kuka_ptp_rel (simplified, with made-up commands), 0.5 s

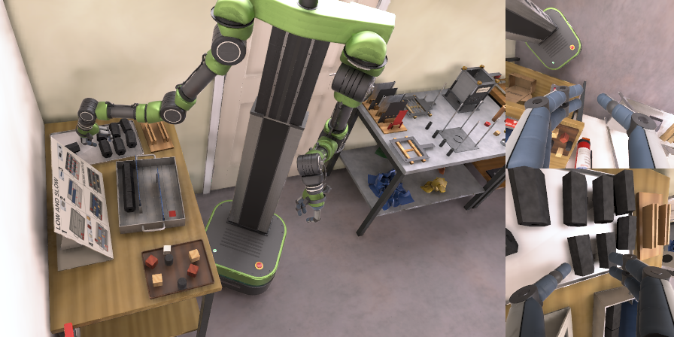R joints 74 23 62 -2 -67 152, 172 -731 91, -40 20 -90, -56 72 41, 54, tips 0 -36 146, 12 35 146, -12 35 146. L joints -14 -21 140 -36 -97 -128, 339 221 263, 0 0 -100, 64 77 0, 21, tips 0 20 146, 12 -18 146, -12 -19 147. Torso joints 815. Base. Camera 1253 71 1484, -65 -6 -76, -27 95 16

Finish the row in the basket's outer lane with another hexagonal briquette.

R: PTP_REL {A1 1.11, A2 2.04, A3 -11.09, A4 0.28, A5 8.78, A6 -1.05}
L: PTP_REL {A1 0.11, A2 -0.04, A3 0.01, A4 0.06, A5 0.08, A6 -0.05}
L: GRIP(20.5)
